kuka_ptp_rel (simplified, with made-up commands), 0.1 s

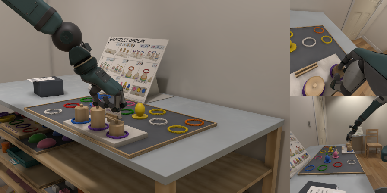R joints -8 4 127 19 37, 507 93 889, -6 35 -93, 91 -36 -20, 6, tips 17 32 106, 18 62 108, 6 44 74. Torso joints 489. Base. Camera 551 -781 1135, 7 97 -23, 100 -7 0

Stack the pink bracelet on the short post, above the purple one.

PTP_REL {A1 -2.03, A2 1.05, A3 -1.34, A4 0.36, A5 -1.82}
GRIP(6.6)
